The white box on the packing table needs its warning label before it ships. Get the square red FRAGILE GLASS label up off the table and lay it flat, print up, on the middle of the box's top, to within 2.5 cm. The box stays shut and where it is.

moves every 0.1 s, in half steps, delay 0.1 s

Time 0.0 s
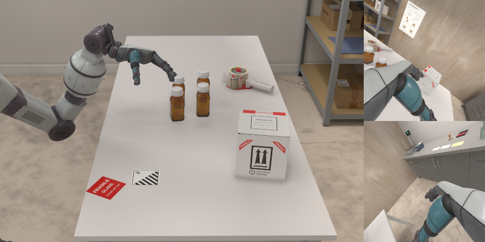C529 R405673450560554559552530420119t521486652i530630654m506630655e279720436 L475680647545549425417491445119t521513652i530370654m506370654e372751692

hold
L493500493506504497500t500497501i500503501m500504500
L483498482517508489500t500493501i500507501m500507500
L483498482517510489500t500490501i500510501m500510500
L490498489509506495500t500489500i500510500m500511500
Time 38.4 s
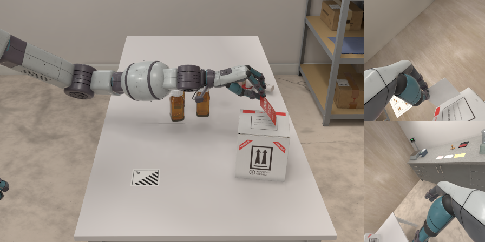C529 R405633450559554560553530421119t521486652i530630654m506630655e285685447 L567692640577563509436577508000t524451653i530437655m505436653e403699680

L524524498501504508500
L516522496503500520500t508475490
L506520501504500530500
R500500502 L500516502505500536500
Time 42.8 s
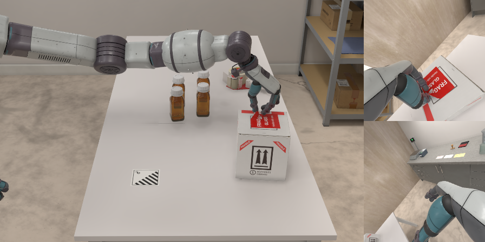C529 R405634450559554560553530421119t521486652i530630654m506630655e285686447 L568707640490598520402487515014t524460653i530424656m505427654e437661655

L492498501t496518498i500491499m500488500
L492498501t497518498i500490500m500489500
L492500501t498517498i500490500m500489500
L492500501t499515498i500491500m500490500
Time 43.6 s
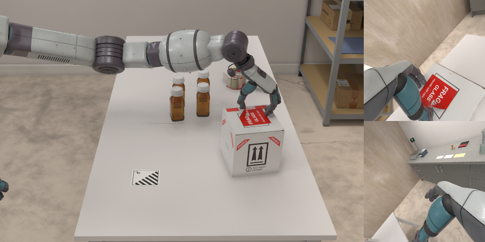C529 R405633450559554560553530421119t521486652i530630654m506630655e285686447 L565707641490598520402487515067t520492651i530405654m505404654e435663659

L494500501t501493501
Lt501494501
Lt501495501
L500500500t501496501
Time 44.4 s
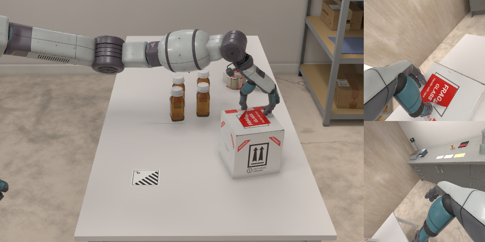C529 R405633450559554560553530421119t521486652i530630654m506630655e285686447 L564707641490598520402487515057t521482653i530405654m505404654e434664661

L502502500501498504500
L502502500501498508500
L502502498501500510500
L502504498501500510500
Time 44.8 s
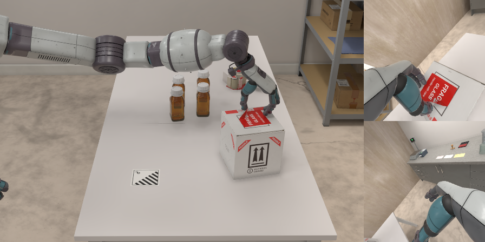C529 R405633450559554560553530421119t521486652i530630654m506630655e285686447 L564707641487597520402484514056t522480654i530405654m505404654e436663658

L502504500501500510500t500500499
L500502500501500510500
L502502500501500510500t500501499
L502504500503500510500
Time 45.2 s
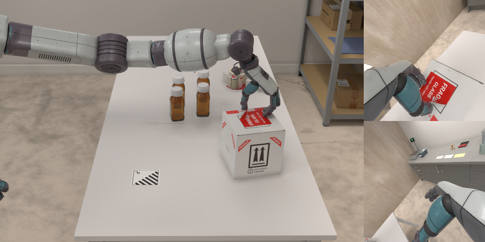C529 R405634450559554560553530421119t521486652i530630654m506630655e285686447 L564708641480596520404477514056t523481653i530404654m505404654e439659652

L500504500503500510500i500499501
L500506502504500512500i500498501
L500502500500500500500t498500500
L500502500499500496500t497500500i500496501
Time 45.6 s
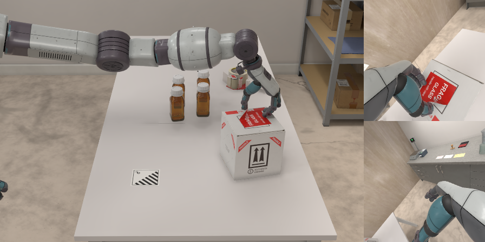C529 R404634450559554560553530421119t521486652i530630654m506630655e285686447 L564708640476595521405472514056t523482653i530406654m505404654e441655646

hold
R500498502 L500502500
Li500497500
Li500497500
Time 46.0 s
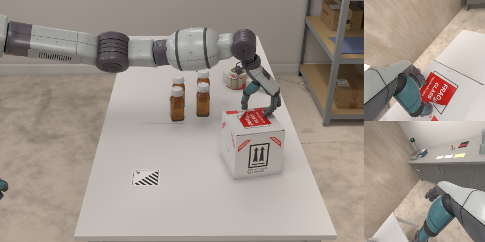C529 R405633450559554560553530421119t521486652i530630654m506630655e285686447 L564708641478595521404475514057t521482653i530405655m505404654e440657648

hold
L500504500501500504500i501497500
L500504500501500506500
R502500498 Lt499500499i501497500
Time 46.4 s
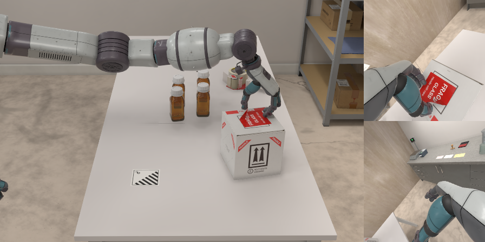C529 R404634450559554560553530421119t521486652i530630654m506630655e285686447 L564708640477595521404474514057t521482653i529404655m505404654e441656648

hold
hold
Lt500499500
Lt499512501
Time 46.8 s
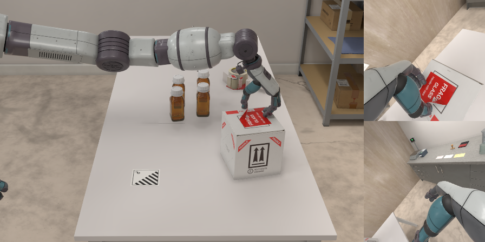C529 R404633450559554560553530421119t521486652i530630654m506630655e285686447 L564708641476595521405473514057t520482653i530403654m505404654e441655646

Lt499509502
Lt498509502
Lt498509501
Lt498510500
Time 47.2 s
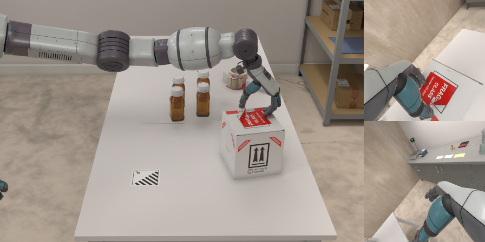C529 R405633450559554560553530421119t521486652i530630654m506630655e285686447 L564708641476595521405473514068t519492655i530403654m505404654e441655646

Lt498512499
Lt499509498
hold
hold
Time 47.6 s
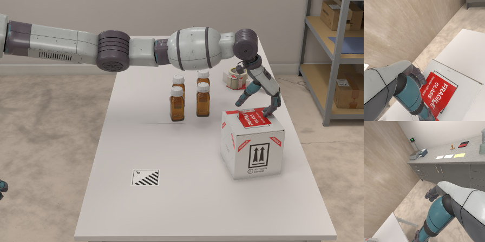C529 R405633450559554560553530421119t521486652i530630654m506630655e285686447 L564708641476595521405473514081t517505654i530403654m505404654e441655646

hold
Lt500501500
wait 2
L494488499497500492500
L486472502494498485500
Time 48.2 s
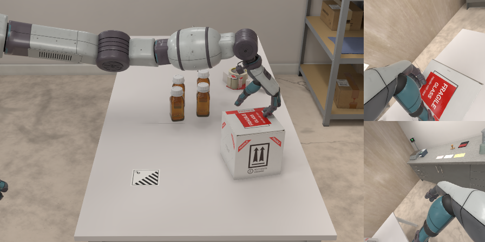C529 R405633450559554560553530421119t521486652i530630654m506630655e285686447 L564707640476595521405473514084t517508653i530403654m505404654e441655646

L477464507493498481500e458536599
R499496504 L470468502491496479500e455524604
R498500502 L465474497491496479500
L465486497491498479500
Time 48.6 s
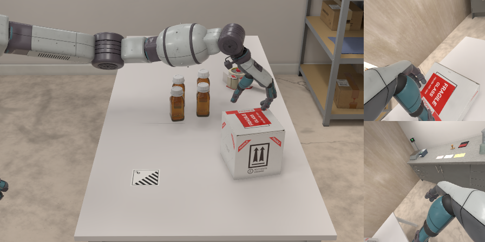C529 R405633450559554560553530421119t521486652i530630654m506630655e285686447 L560701641490598516401488512084t517508653i530402655m505404654e434662664

R502502498 L467496497491498483500
L467504495492496485500
L467504493491496483500e456518557
L463504495491498483500e452534547
